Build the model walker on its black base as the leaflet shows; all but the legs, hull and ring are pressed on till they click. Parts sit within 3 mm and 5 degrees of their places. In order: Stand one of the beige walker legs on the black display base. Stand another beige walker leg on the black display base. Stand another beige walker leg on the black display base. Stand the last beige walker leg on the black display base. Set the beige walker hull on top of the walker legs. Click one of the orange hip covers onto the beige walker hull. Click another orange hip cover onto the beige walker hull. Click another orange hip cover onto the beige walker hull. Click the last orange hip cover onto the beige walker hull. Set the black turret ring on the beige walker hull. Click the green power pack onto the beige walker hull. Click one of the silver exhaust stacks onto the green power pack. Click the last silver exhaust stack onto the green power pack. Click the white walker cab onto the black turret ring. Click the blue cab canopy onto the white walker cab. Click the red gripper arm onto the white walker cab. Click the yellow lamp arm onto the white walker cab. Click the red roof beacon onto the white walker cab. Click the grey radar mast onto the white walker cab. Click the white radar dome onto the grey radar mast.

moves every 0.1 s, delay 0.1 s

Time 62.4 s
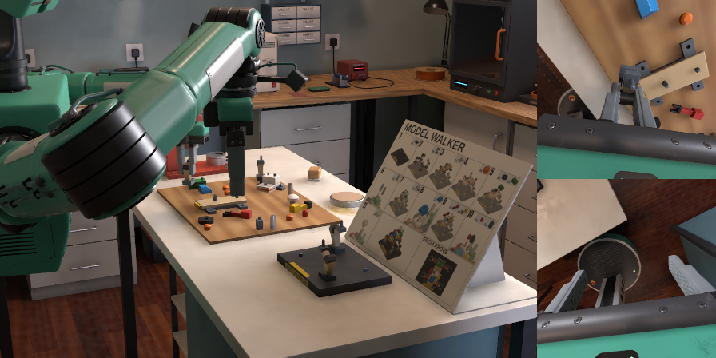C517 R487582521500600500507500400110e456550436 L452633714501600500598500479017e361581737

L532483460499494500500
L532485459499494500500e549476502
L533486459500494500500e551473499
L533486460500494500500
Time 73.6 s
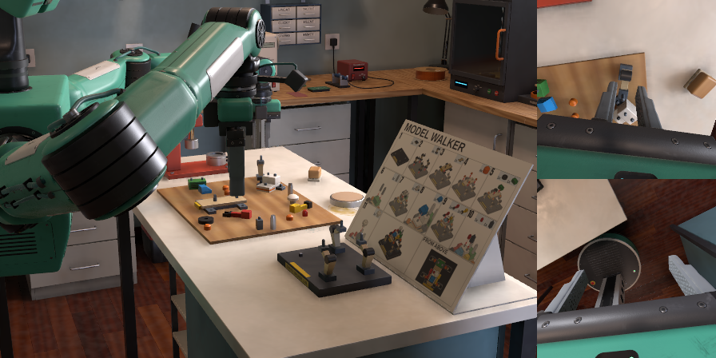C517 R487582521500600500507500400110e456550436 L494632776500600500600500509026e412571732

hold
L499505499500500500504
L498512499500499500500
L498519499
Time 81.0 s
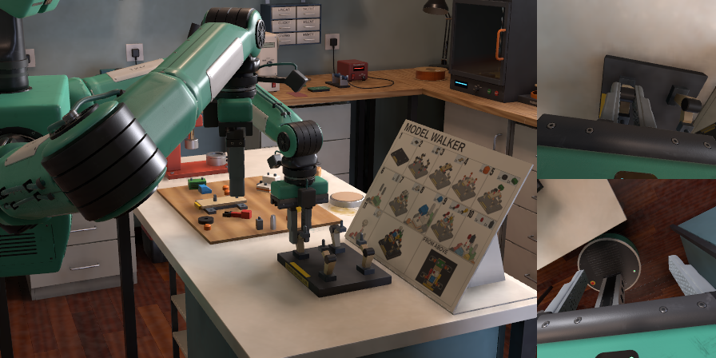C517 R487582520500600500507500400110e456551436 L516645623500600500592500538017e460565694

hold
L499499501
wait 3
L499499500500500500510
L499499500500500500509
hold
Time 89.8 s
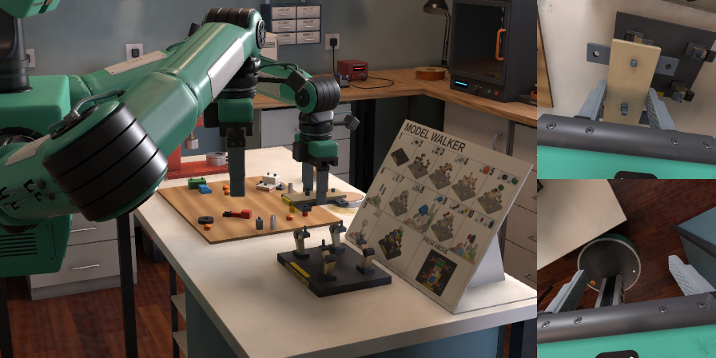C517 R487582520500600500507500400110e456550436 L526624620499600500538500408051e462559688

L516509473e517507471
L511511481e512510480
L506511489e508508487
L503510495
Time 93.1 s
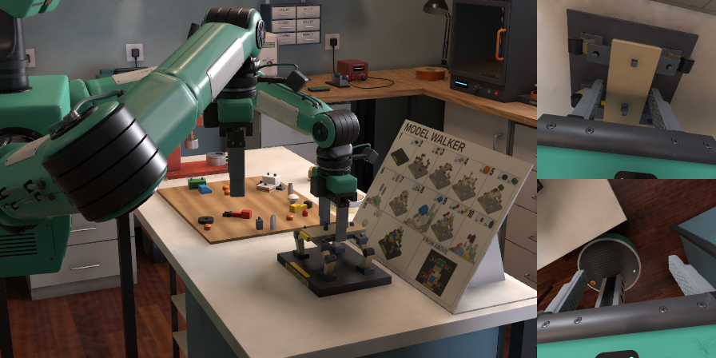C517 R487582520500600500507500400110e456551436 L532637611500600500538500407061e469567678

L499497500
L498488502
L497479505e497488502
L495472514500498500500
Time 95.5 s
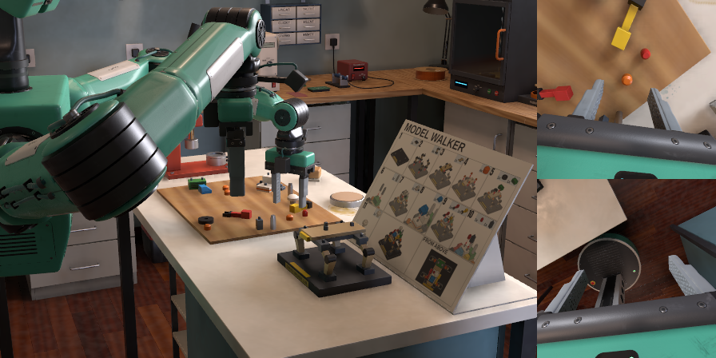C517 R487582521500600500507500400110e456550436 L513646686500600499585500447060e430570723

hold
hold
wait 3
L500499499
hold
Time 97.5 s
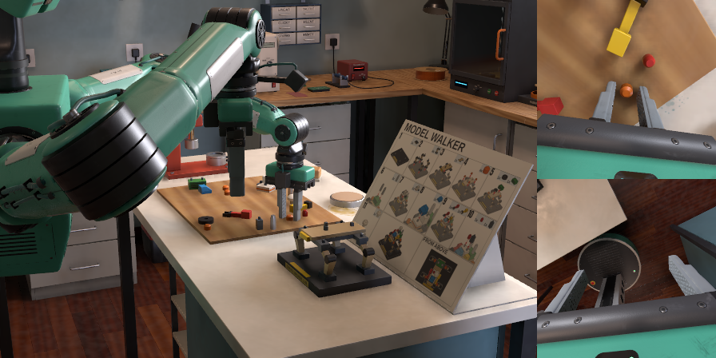C517 R487582521500600500507500400110e456550436 L513654686500600500585500447028e431573723

hold
hold
L499494499
L500485498
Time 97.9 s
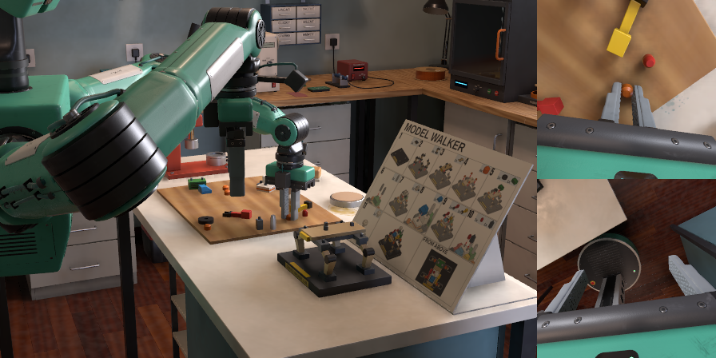C517 R487582521500600500507500400110e456550436 L513653686500600500585500447015e431573723

L501474495500499500500e501488498
L503465491500498500500e505484495
L507461482500495500500e510483491
L510461472500490500500e517483486
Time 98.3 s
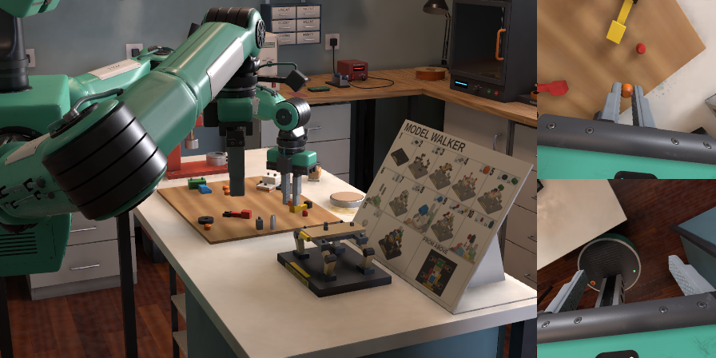C517 R487582521500600500507500400110e456551436 L514640681500600499587500450015e432567721

L514465465500486500500e523483481
L516470460500484500500
L517476456500483500500
L518481454500483500500
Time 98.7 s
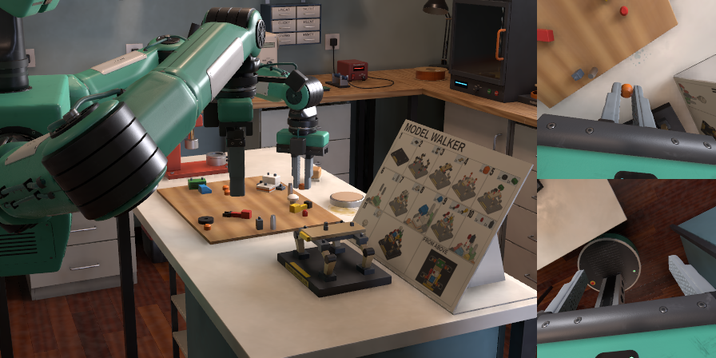C517 R487582521500600500507500400110e456550436 L521627664500600500596500471015e442560713

L518485453500483500500e531489467
L518489452500483500500e530490465
L519491451500484500500e530493463
L519493452500484500500e529497462
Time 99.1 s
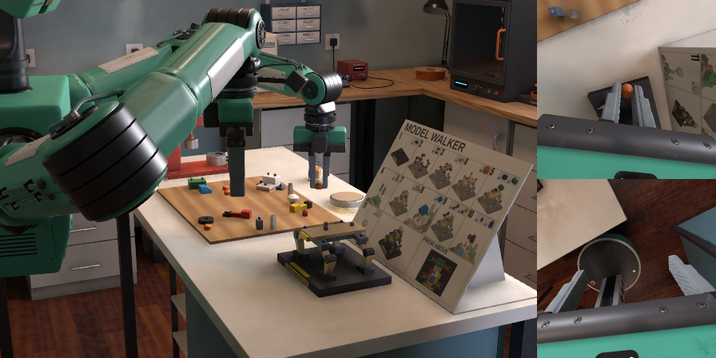C517 R487582520500600500507500400110e456550436 L530622644500600500600500496015e454556698

L519496452500483499500e528499460
L519500452500483499500e526501458
L518502453500484499500e525504457
L517504455499485500500e522504457
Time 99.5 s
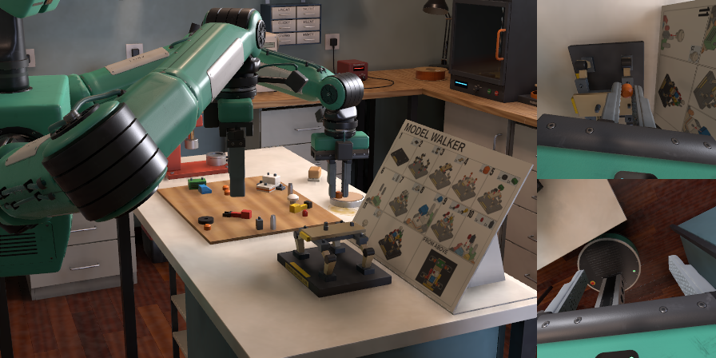C517 R487582520500600500507500400110e456551436 L538622623500600500598500521015e465556681

L516506460499487500500e519507460
L514509465500489499500
L510511474500492499500
L506512483
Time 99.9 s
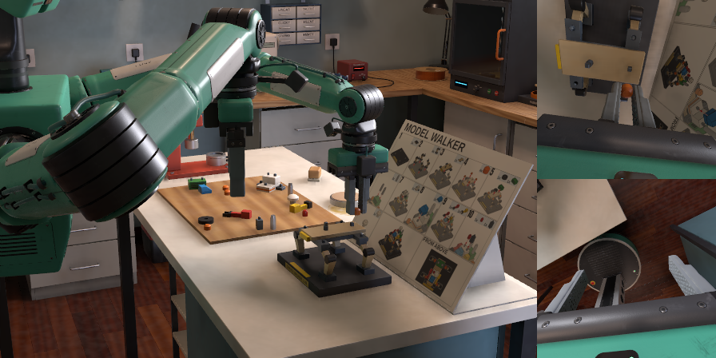C517 R487582520500600500507500400110e456550436 L544626607500600500593500537015e472559666

L503511491
L501511496
L500508498
L499505500
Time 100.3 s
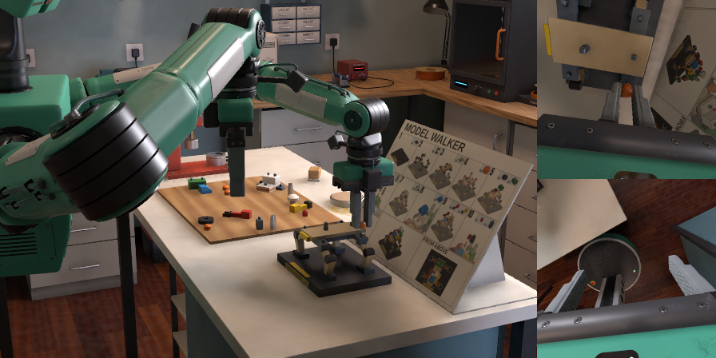C517 R487582520500600500507500400110e456550436 L546631604500600499593500537015e473562663

hold
L498500501
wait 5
L498499502
hold
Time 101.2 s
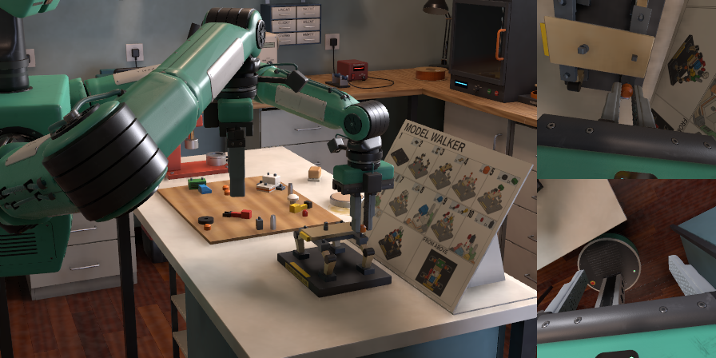C517 R487582520500600500507500400110e456550436 L546632604500600499593500537015e473563663

hold
hold
L499500500
L499502500
L499503500
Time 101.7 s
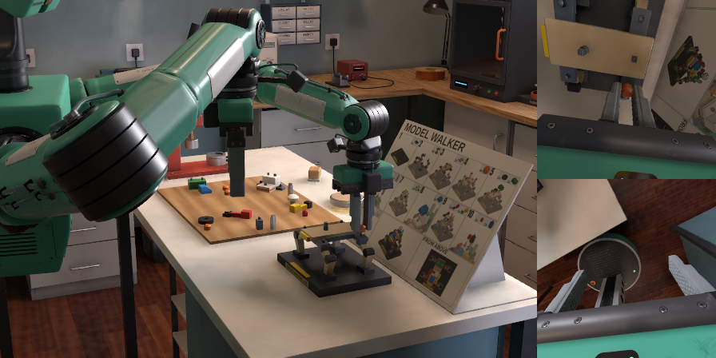C517 R487582520500600500507500400110e456550436 L546632604500600499593500537015e473563663

L499504501
L499504501
L499504501
L499504500e501501496
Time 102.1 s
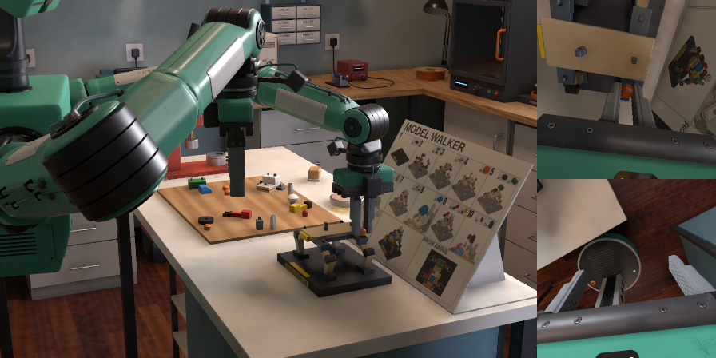C517 R487582520500600500507500400110e456550436 L546634605500600499593500537015e474564663

L499504500
L499506500
L499508500
L499510500
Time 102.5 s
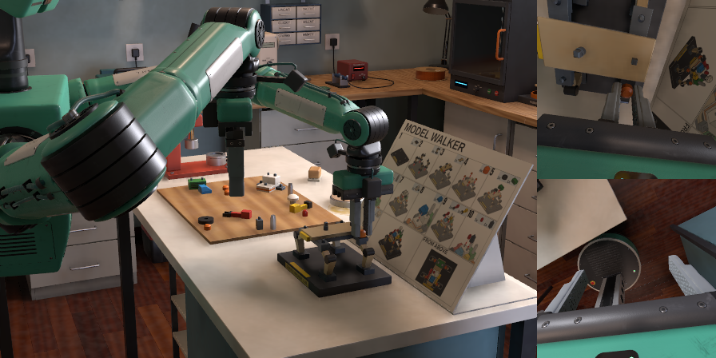C517 R487582520500600500507500400110e456550436 L546634605501600499593499537015e474564663

L499512500
L500500501500500500500
L499499500
hold
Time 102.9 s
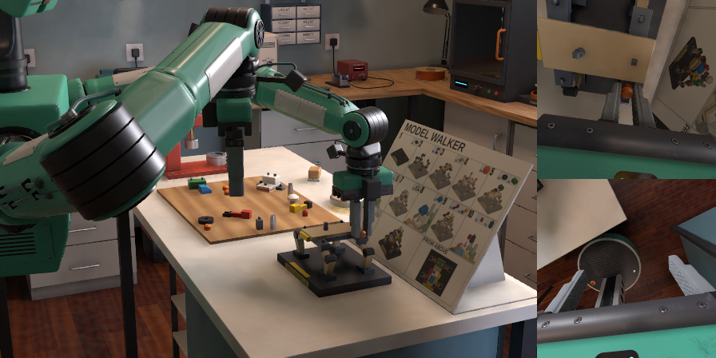C517 R487582520500600500507500400110e456551436 L546635605501600500593499537015e474564663

hold
hold
hold
L498500500499500500510
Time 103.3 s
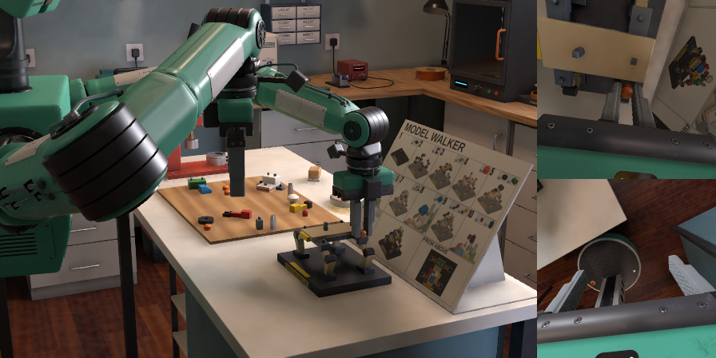C517 R487582520500600500507500400110e456550436 L546635605501600500593499537015e474564663

hold
L498499500
L497491501
L496481503
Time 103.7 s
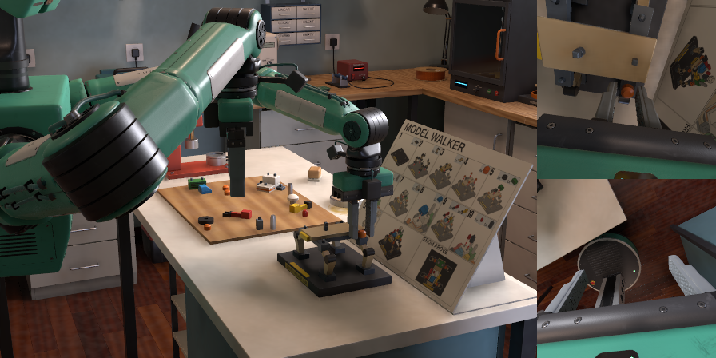C517 R487582520500600500507500400110e456550436 L545635604501600499593500537025e473563664

L489474509500499500500
L480472517e489480521
L470475525500499500500
L462480531500499500500
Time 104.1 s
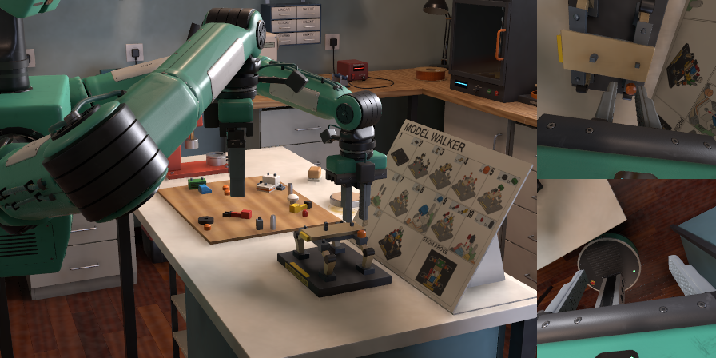C517 R487582520500600501507501400110e456550436 L540624609501600499592499538025e468555673

L457487534
L457492535500498501500e473488542
L456496535
L456499535500498501500
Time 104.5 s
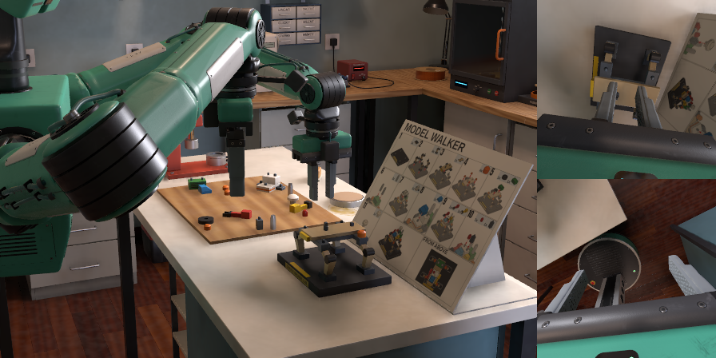C517 R487582521500600500507500400110e456550436 L522619623501600499591499540025e456550693

L456503535
L456504535500498500500e466500537
L456506535e464500535
L456508534501498501500
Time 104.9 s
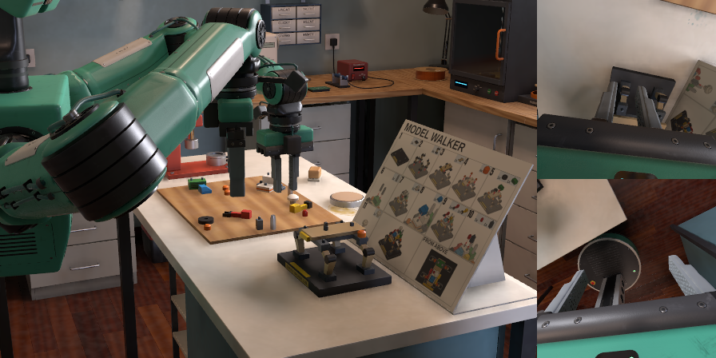C517 R487582521500600501507500400110e456550436 L504621638502600499590499543025e441550710

L457511534
L457513534500499501500
L458515534500498500500e458514529
L458516533e456512526
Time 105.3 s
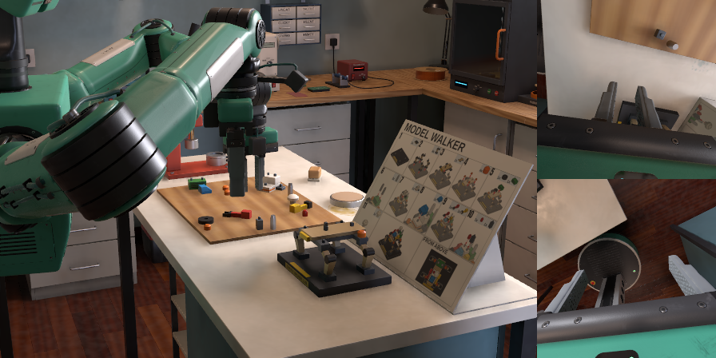C517 R487582521500600501507500400110e456550436 L486626652501600499590499544025e423554724

L460519530500499501500
L464522528500499501500
L469524524
L475525519500499500500
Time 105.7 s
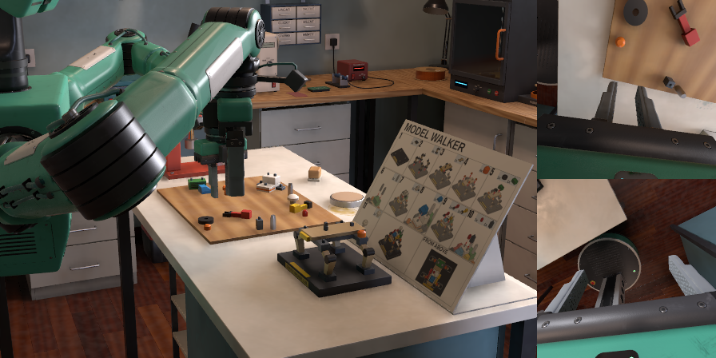C517 R487582521500600500507500400110e456550436 L470635665501600499589499546025e406562733

L483524513
L489522508
L494518503
L497514500
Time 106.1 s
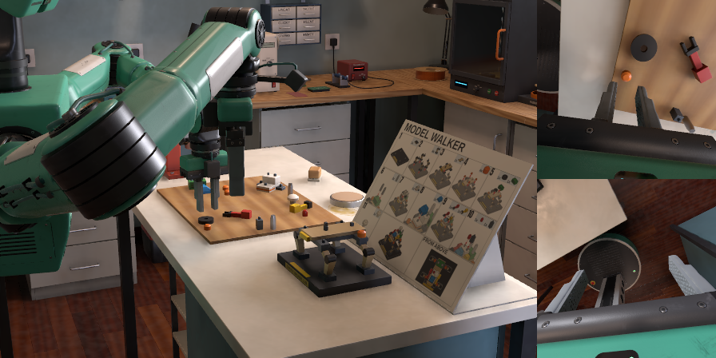C517 R487582521500600500507500400110e456550436 L464645671501600499588500547025e400568735

L499507500
L500502500
hold
hold
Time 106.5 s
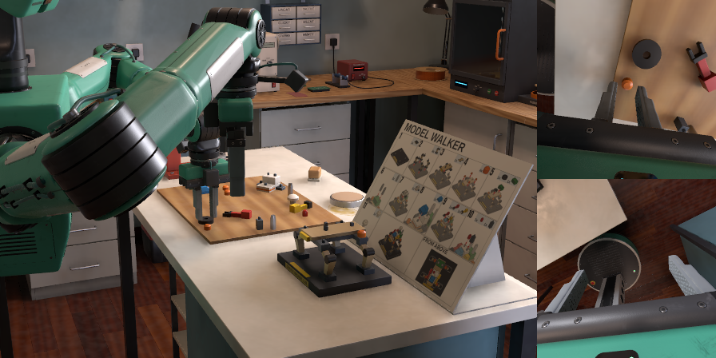C517 R487582521500600500507500400110e456550436 L464648671501600499588500547025e401569735

hold
hold
hold
L500499499
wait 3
L499504499500499500504e505497498
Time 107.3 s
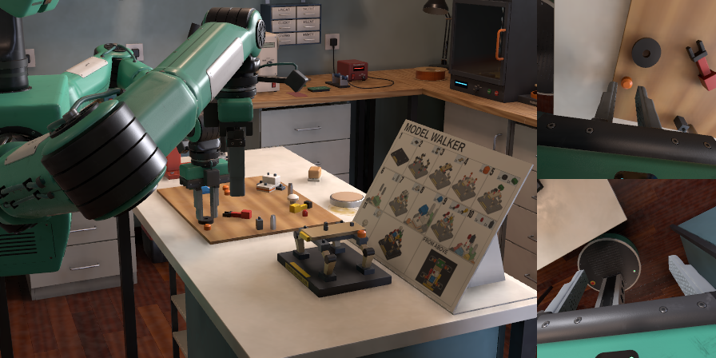C517 R487582521500600500507500400110e456550436 L464648670501600499588499547025e401568735

L499508499
L499511500
L499512500
L499509500
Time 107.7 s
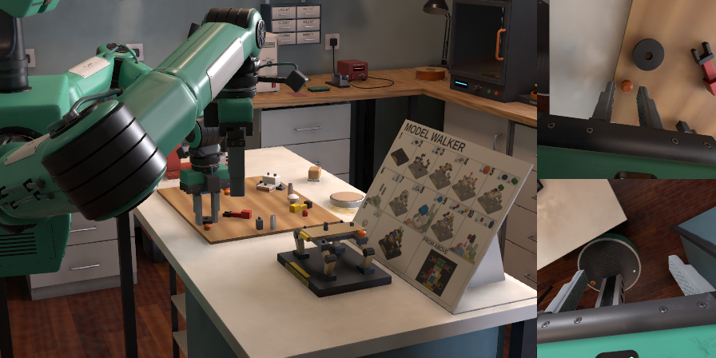C517 R487582521500600500507500400110e456550436 L464653670501600499588500548029e403569735

L500505500
L499503500
hold
hold
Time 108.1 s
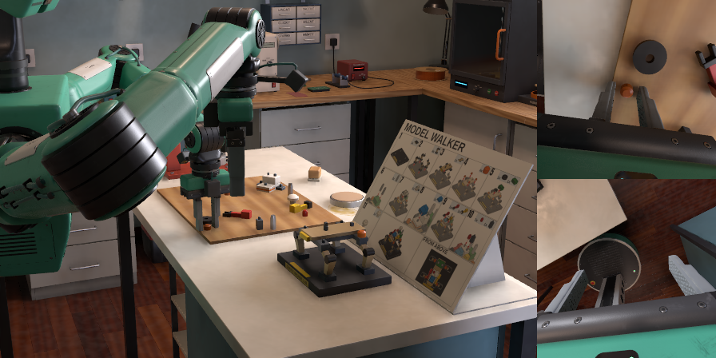C517 R487582521500600500507500400110e456550436 L464655670501600499588500548029e403570735

hold
L499499500500500500470
hold
hold
hold
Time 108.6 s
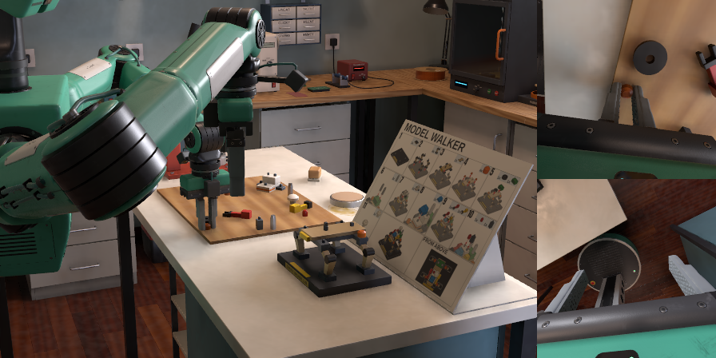C517 R487582521500600500507500400110e456550436 L464655670501600499588500548016e403570735

L500494499
L500484499
L503474497
L508466495
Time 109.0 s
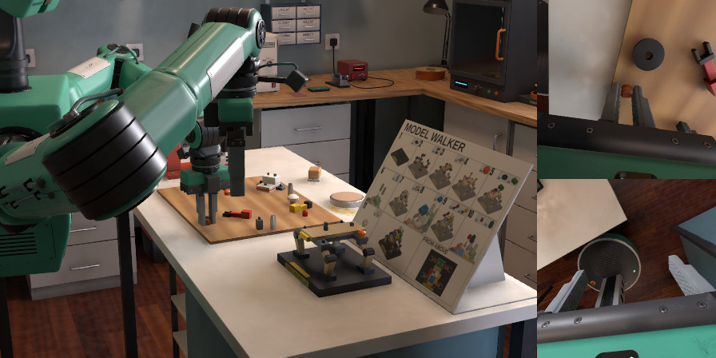C517 R487582521500600500507500400110e456550436 L465649670501600499588500548016e402568735

L516462490501501500500e516481493
L525461484501502500500e527475488
L532465479500502500500
L537471477500502500500
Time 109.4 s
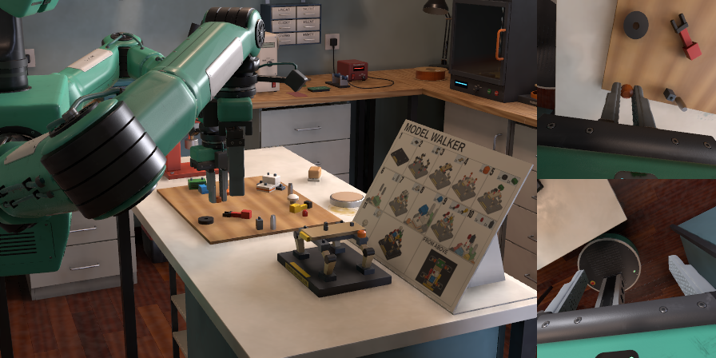C517 R487582521500600500507500400110e456551436 L475633663501600500589499546016e412559730

L539477475500502500500
L540481474
L542485473500502500500e543488472
L543488473e541489470
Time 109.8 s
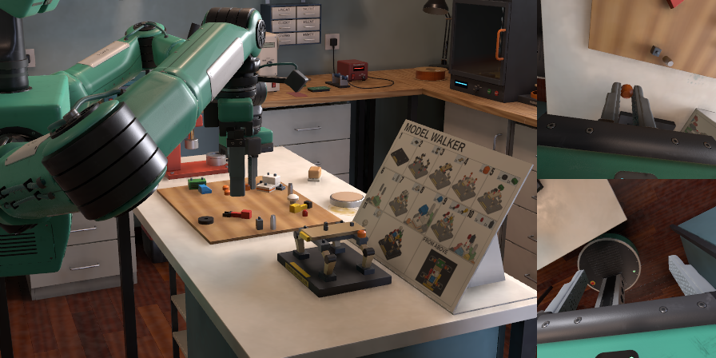C517 R487582521500600500507500400110e456550436 L492624652500600500590500544016e430553719

L544492472499502499500e540492468
L544494472499502499500
L544497473500502499500
L544499473500502499500
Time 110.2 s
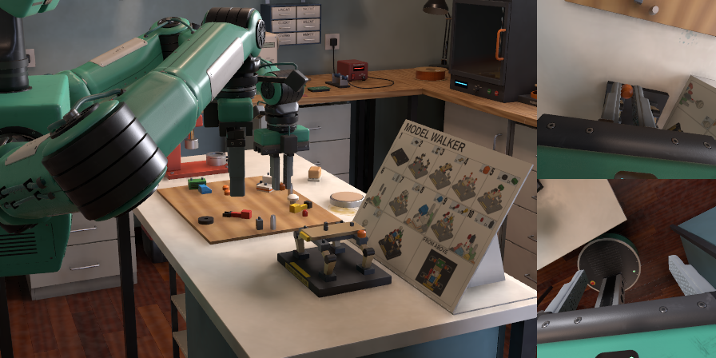C517 R487582521500600500507500400110e456550436 L512622640500600500591500541016e447551705

L542502473
L540504475500501499500e531508464
L536507478500502499500e527507465
L531509481
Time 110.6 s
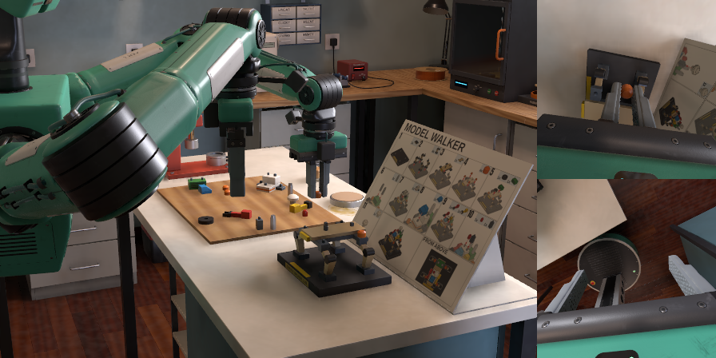C517 R487582520500600500507500400110e456550436 L529624629500600499592501539016e460554690

L524512486
L516513492
L508513497
L503510499
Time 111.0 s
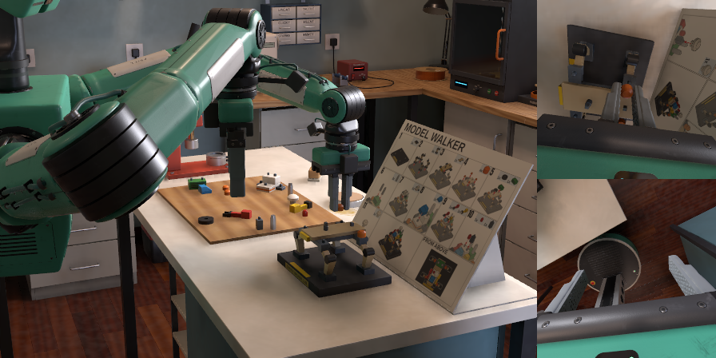C517 R487582520500600500507500400110e456550436 L537629624500600500592500538016e465558682

L501508500
L500505501
L499502501
hold
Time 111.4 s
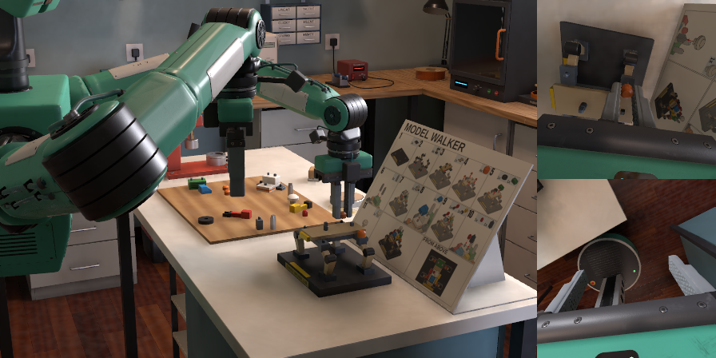C517 R487582520500600500507500400110e456550436 L538632624500600499592500538016e466560682

hold
hold
hold
L498499502
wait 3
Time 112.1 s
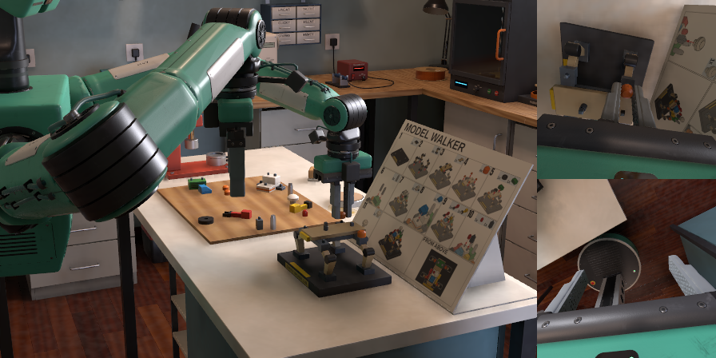C517 R487582520500600500507500400110e456550436 L538632624500600500592500538016e466560682

L499500501
L499503501
L499504500
L499504500
L499504501
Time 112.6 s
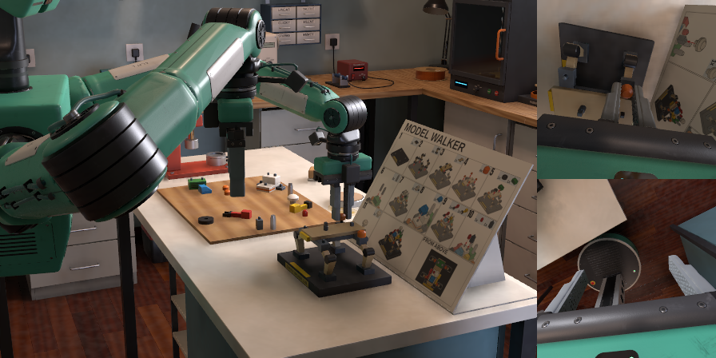C517 R487582520500600500507500400110e456550436 L538633624500600500592500538016e466561682

L499505501
L499505501
L499504500
L498506501
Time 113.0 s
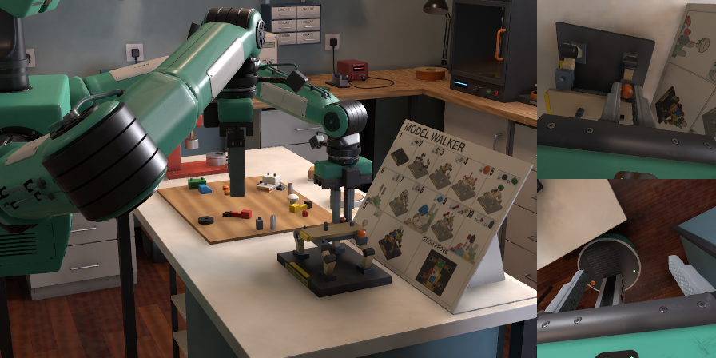C517 R487582520500600500507500400110e456550436 L538635624501600499592500538016e466562682

L498508501
L498510501
L499512501
L500500501500500500500
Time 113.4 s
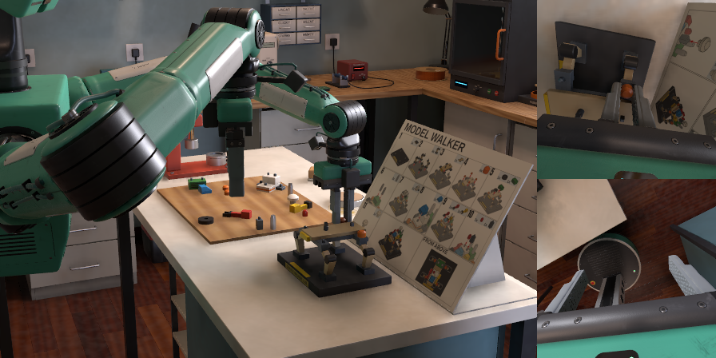C517 R487582520500600501507500400110e456550436 L538635624501600499592499538016e466562682

L499500501
L499500501
hold
hold
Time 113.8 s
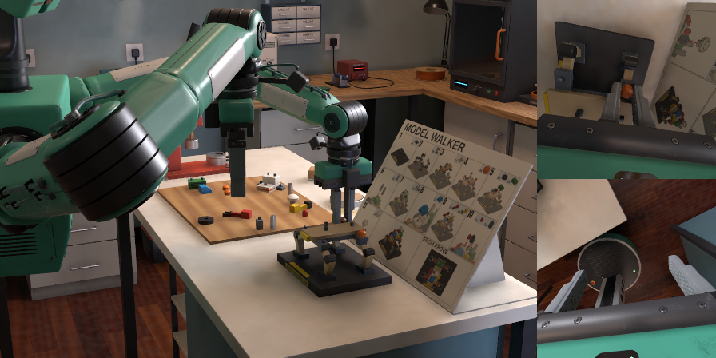C517 R487582520500600500507500400110e456550436 L538635624501600499592499538016e466562682

hold
L498500501500500500510
L498500501500500500509
hold
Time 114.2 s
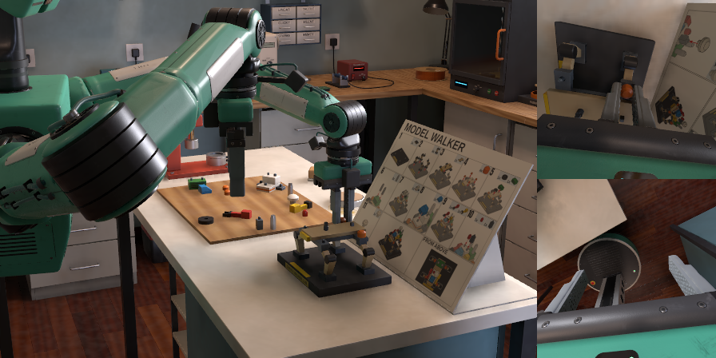C517 R487582520500600500507500400110e456550436 L538635624501600500592499538025e466562682

hold
hold
L497493503
L495486507
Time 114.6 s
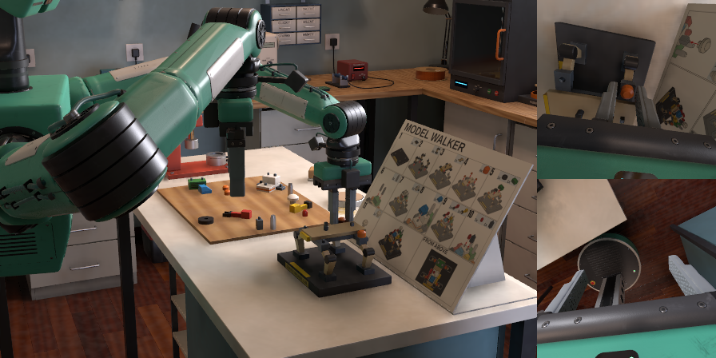C517 R487582520500600500507500400110e456550436 L537635624501600500592499538025e466562683

L490482516
L483483527e484489523
L477486537e478490531
L474489543500499500500e474494535
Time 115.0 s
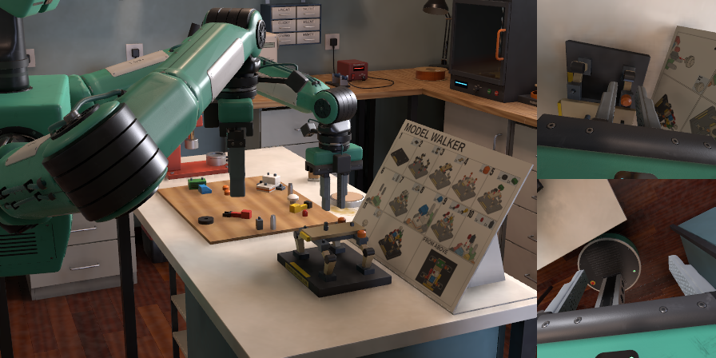C517 R487582520500600501507501400110e456550436 L531628635501600500592499538025e459557693

L473492546500498501500e471497536
L473494546e469498535
L472496546500499500500e467500534
L472497547500499500500e466502532
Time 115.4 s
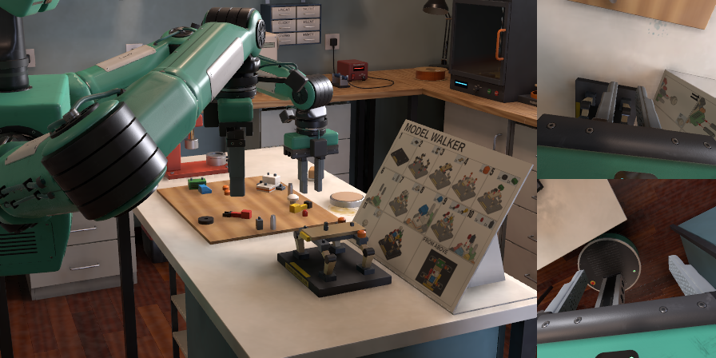C517 R487582520500600501507500400110e456550436 L520625654501600500592499540025e445556709

L472498546e465504530
L472499546500499501500e464505528
L472501546500498501500e463506526
L472502546e464507523
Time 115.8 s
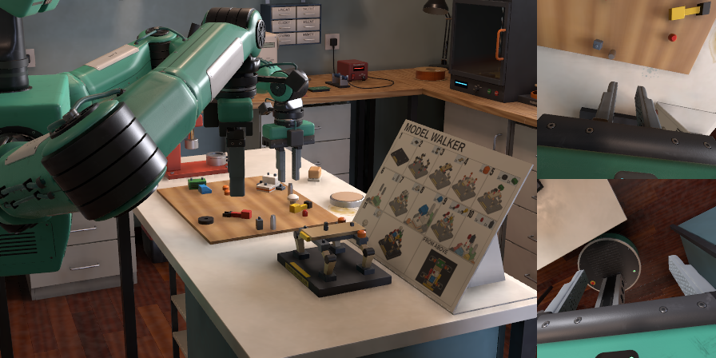C517 R487582521500600500507500400110e456550436 L509625674501600499591500542025e428558722

L473502546501499500500e464508521
L473503546501499500500e462510520
L472504546500498500500e463510517
L472505546
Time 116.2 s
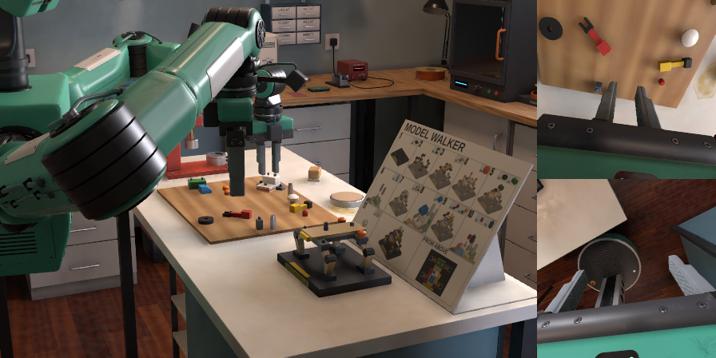C517 R487582521500600500507500400110e456550436 L497627694501600499590499544025e411562731

L473506545
L473507545501499500500
L473509545
L473511544501498500500e467512507
